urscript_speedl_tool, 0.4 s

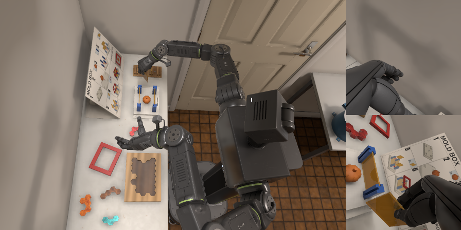R 5 1284 829, -14 98 15, -79 -2 -61, 0, tips 13 33 104, 20 43 105, 6 43 105, -8 34 51, -17 32 45. L -35 864 327, -46 52 72, 68 -31 66, 81, tips 13 10 103, 18 -89 104, 3 -90 105, -11 -90 102, -24 -88 86. Base. Camera 1432, 12 91 41, 99 -13 0

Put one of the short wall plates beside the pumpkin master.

speedl(in_tool([0.041, 0.016, -0.030, -0.16, 0.07, -0.65]), a=5) # right
rq_move(255) # right
set_thumb([0.000, 0.000, 0.000]) # right
set_index([0.000, 0.000, 0.000]) # right
set_middle([0.000, 0.000, 0.000]) # right
set_ring([0.000, 0.000, 0.000]) # right
set_little([0.000, 0.000, 0.000]) # right
speedl(in_tool([0.000, 0.000, 0.000, 0.00, 0.00, 0.00]), a=5) # left
rq_move(0) # left
set_thumb([0.000, 0.000, 0.000]) # left
set_index([0.000, 0.000, 0.000]) # left
set_middle([0.000, 0.000, 0.000]) # left
set_ring([0.000, 0.000, 0.000]) # left
set_little([0.000, 0.000, 0.000]) # left
set_base([0.000, 0.000, 0.000])
